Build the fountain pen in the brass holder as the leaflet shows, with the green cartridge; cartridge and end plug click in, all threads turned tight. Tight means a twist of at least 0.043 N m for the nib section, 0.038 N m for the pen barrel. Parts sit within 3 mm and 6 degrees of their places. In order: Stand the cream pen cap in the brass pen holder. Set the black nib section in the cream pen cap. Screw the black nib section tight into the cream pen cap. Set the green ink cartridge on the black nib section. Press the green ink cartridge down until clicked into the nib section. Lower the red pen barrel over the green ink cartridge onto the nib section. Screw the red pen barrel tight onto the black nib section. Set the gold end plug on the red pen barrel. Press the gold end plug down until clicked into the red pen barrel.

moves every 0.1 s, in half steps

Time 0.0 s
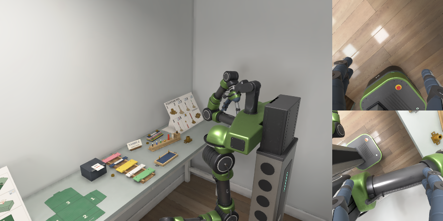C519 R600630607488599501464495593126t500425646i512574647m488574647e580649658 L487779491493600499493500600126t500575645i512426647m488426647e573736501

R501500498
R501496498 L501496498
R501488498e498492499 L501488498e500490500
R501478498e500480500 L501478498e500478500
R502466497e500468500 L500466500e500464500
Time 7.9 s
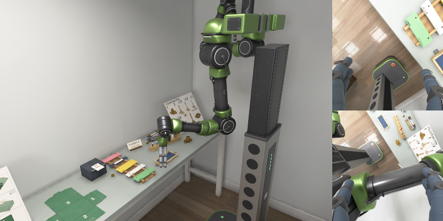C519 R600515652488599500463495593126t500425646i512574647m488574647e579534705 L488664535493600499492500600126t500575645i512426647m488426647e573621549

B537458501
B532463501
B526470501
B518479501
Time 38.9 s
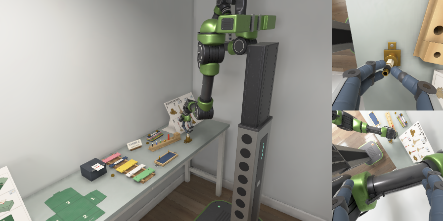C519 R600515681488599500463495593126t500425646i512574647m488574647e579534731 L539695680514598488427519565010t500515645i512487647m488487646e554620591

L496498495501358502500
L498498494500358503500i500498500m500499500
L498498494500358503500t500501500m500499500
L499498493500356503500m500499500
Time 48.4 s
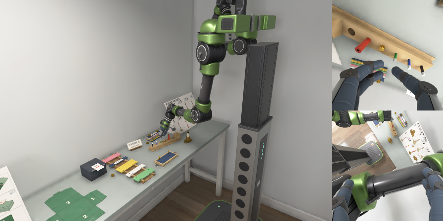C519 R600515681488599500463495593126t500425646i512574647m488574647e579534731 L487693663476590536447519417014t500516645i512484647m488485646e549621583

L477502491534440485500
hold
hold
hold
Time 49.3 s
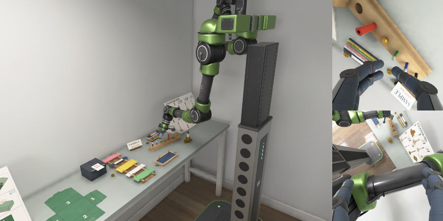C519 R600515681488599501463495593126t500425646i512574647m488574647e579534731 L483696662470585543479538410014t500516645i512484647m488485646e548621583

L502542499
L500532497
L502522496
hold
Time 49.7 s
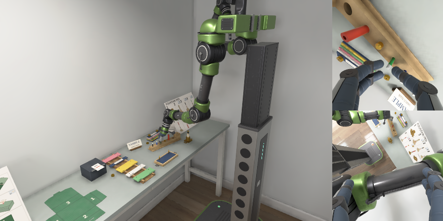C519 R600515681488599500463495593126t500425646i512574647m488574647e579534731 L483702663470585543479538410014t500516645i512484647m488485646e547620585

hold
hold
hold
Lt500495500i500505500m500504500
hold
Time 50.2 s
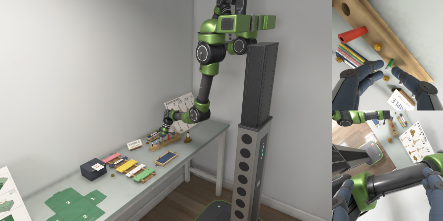C519 R600515681488599501463495593126t500425646i512574647m488574647e579534731 L483703662470585543479538410014t500516645i512485647m488485646e547620585

Lt500495500i500506500m500505500
Lt500495500i500506500m500505500
Lt500495500i500506500m500505500
Lt500495500i500506500m500505500
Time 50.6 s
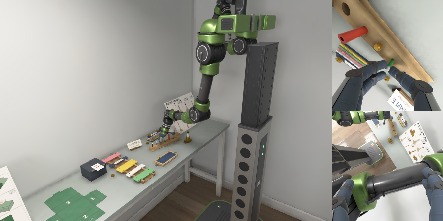C519 R600515681488599500463495593126t500425646i512574647m488574647e579534731 L483703662470585543479538410001t500509646i512491647m488492647e547620585

Lt500499500i500503499m500501500
Lt500497498i500505497m500501499
L500494497
L500482497t500494498i500506498m500502499
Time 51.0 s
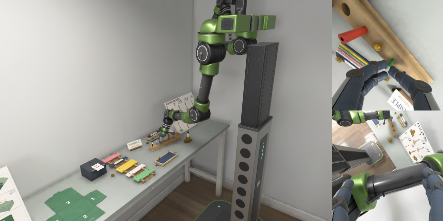C519 R600515681488599501463495593126t500425646i512574647m488574647e579534731 L483703662470585543479538410000t500509646i512492647m488494646e547620585

L502464499
L506446501
L529438507499506498500
L565440519499514498500
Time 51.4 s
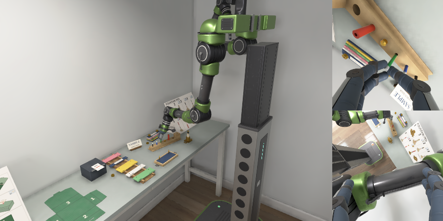C519 R600515681488599500463495593126t500425646i512574647m488574647e579534731 L484696663471585543478538410000t500507646i512491648m488495645e548621583

L599448530499524498500
L623456536499528498500
L631460540500530500500
L634462540500532500500
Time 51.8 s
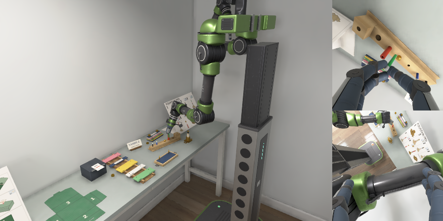C519 R600515681488599501463495593126t500425646i512574647m488574647e579534731 L502688668477586546466537413000t500507646i512491648m488495645e553622579

L634464540500532500500
L634464540502532499500
L630466538502530499500
L622468535502528499500
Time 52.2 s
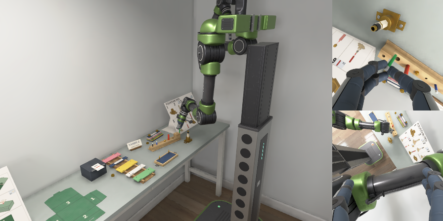C519 R600515681488599500463495593126t500425646i512574647m488574647e579534731 L523682675485586549452537421000t500507646i512491648m488495645e555622577

L601472528502524499500
L573480520502518499500
L543486511
L521494503
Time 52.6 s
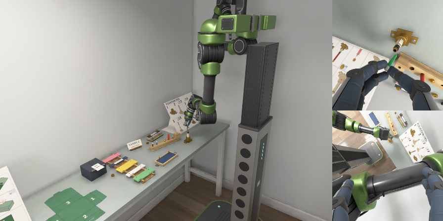C519 R600515681488599500463495593126t500425646i512574647m488574647e579534731 L537679680491586551443537427000t500507646i512491648m488495645e556622578

hold
hold
hold
L499506496504500492500t500497499
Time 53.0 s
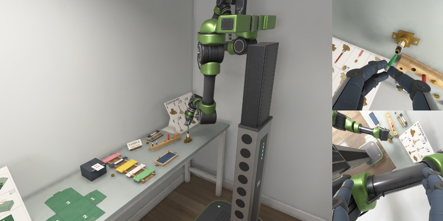C519 R600515681488599500463495593126t500425646i512574647m488574647e579534731 L538678680491586551443538427000t500507646i512491648m488495645e557622578

L496514495505500488500
L496518495505500488500
L497520497
L500520497
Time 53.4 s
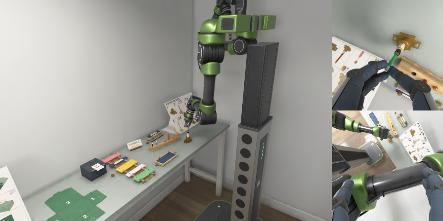C519 R600515681488599500463495593126t500425646i512574647m488574647e579534731 L538681680496585553445543428000t500508646i512491648m488495645e556622577

L500522497
L500520497
L500516497
L502510499
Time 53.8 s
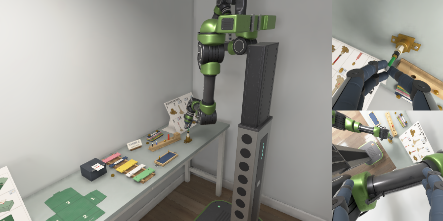C519 R600515681488599500463495593126t500425646i512574647m488574647e579534731 L538685680497585553445543428000t500508646i512491648m488495645e556622577

hold
hold
L500500497
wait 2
Lt500498499i500504499
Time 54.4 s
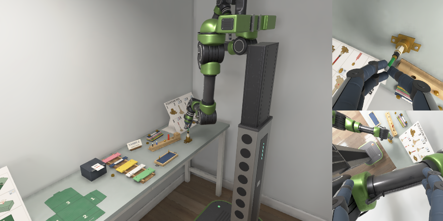C519 R600515681488599500463495593126t500425646i512574647m488574647e579534731 L538685680497585553445543428000t500508646i512491648m488495645e556622577

Lt500501500i500501500
L500498497t500502500i500499500m500498500
Lt500503500i500497500m500497500
Lt500504500i500496499m500495500
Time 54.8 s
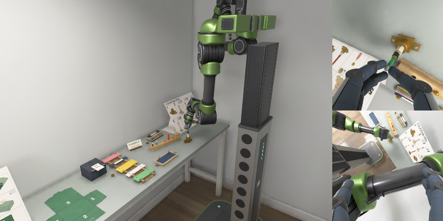C519 R600515681488599500463495593126t500425646i512574647m488574647e579534731 L538685680497585553445543428002t500510646i512489648m488493645e556622577

Lt500508500i500492499m500491501
Li500494499
Li500497500m500494501
hold
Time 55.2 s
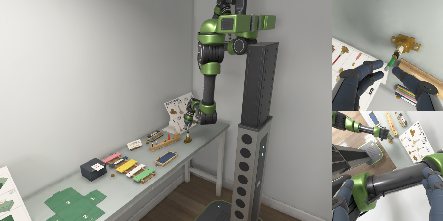C519 R600515681488599500463495593126t500425646i512574647m488574647e579534731 L538685680497585553445543428015t500517646i512483647m488486646e556622577

Li500500499
L500494497
L499482496
L496474495
L492474494
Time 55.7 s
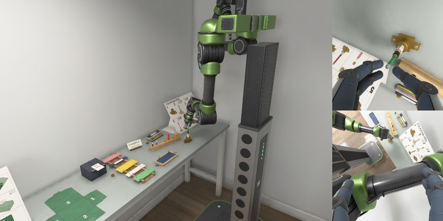C519 R600515681488599500463495593126t500425646i512574647m488574647e579534731 L538684680497585553445543428016t500518646i512484646m488485646e556622576

L487480490
L483490486i500501500
L484498487
L491508489
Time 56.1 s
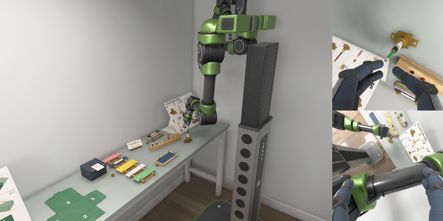C519 R600515681488599500463495593126t500425646i512574647m488574647e579534731 L535681678497585553445543428016t500518646i512484646m488485646e556622575

L496514493
L498522491
L497528490
L497532487
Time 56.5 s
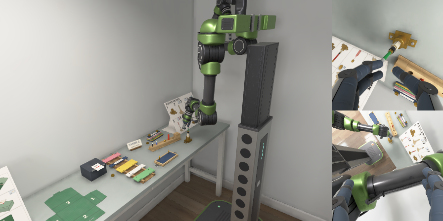C519 R600515681488599500463495593126t500425646i512574647m488574647e579534731 L534683678497584554445544428017t500518646i512482646m488485646e556622574

L497538484
L499542486i500505501
L498540488i500509501
Li500512501
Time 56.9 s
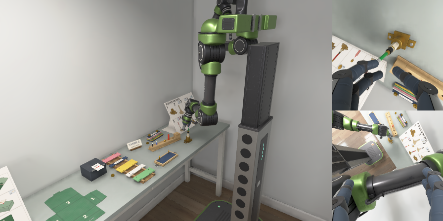C519 R601515680487599501463495593126t500425646i512574647m488574647e579534731 L534685676497583556446546429021t500518646i512475646m488485646e556622573

L502530493i500515501
L505518496i500518500
L506504501i500521499
L505490506i500522498
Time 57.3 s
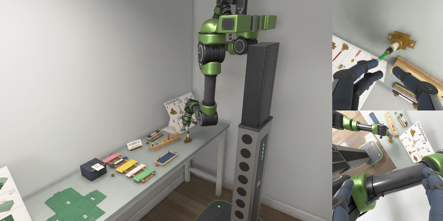C519 R600515680488599501463495593126t500425646i512574647m488574647e579534731 L534684676498583556446546429021t500518646i512475648m488485646e556622573

L505482506i500522497
L504476505i500518497
L503476500
Li500509497
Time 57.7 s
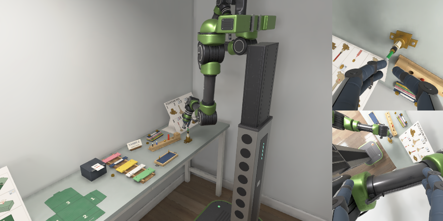C519 R600515681488599500463495593126t500425646i512574647m488574647e579534731 L535681678497584554446544428013t500518646i512491647m488485646e556622575

L501488494i500506497
Li500492500
Li500488502
Li500489502
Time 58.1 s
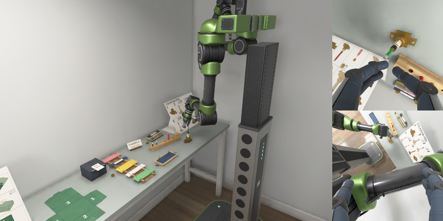C519 R600515681488599501463495593126t500425646i512574647m488574647e579534731 L535680677497585553445543428013t500518646i512491645m488485646e556622574

hold
hold
L502500499
L502500499i500499500
hold
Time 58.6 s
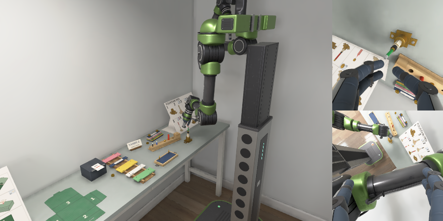C519 R600515681488599500463495593126t500425646i512574647m488574647e579534731 L535680678497585553445543428016t500518646i512485647m488485646e556622575

hold
hold
L483496501t500501499i500498500m500498500
L464496504499494496500
L449504504493468482500t500501500
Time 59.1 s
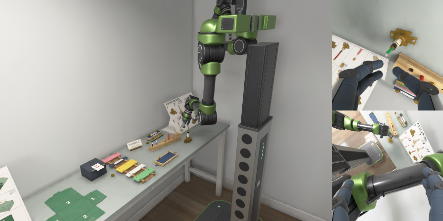C519 R600515681488599501463495593126t500425646i512574647m488574647e579534731 L534680678497585553445543428017t500518645i512483647m488484646e556622575

L440518503486438467500
L439524501482410456500
L442524499479396453500
L448520496477388454500
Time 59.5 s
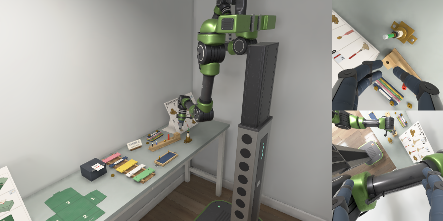C519 R600515681488599501463495593126t500425646i512574647m488574647e579534731 L523683679495590544490543411019t500519646i512482647m488483647e552620587

L452516495477386457500
L454516494478384461500
L455514493480382467500
L455514493480380472500
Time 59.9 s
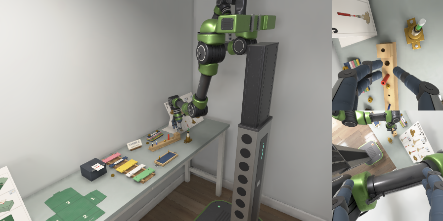C519 R600515681488599501463495593126t500425646i512574647m488574647e579534731 L515686678492595529555528421019t500519646i512482647m488483647e544617597

L455514493481378477500
L456516494482376481500
L458516493483376486500
L459514495485374491500
